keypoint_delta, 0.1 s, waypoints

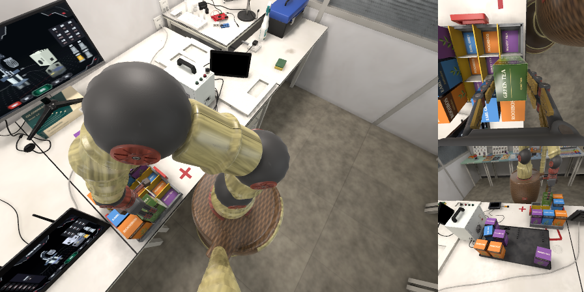R -311 787 104, 0 100 -1, 79 0 -61, 64. Base. Camera 955, 0 89 45, 100 0 0

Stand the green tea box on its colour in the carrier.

R501519500503499497496499502 B500499500
